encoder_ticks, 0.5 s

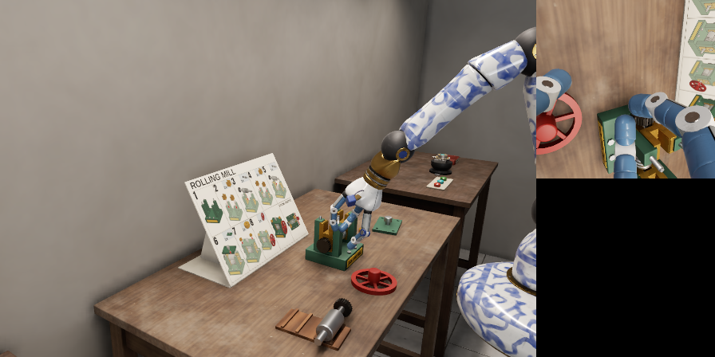R joints -1 11 17 126 -26 17 72, 508 114 973, 47 7 -88, 76 -53 37, 37, tips 0 -56 147, 10 6 147, -10 5 147. Torso joints 520. Base. Camera 100 1064 1402, 53 -80 -28, -83 -56 1
2040,2171,2242,3487,1747,2237,2862,37,0,-56,147,10,6,147,-10,5,147,520,0,0,2048

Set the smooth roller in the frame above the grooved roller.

1897,2359,2327,3276,1712,2533,2741,38,0,-57,146,10,6,147,-10,6,147,520,0,0,2048
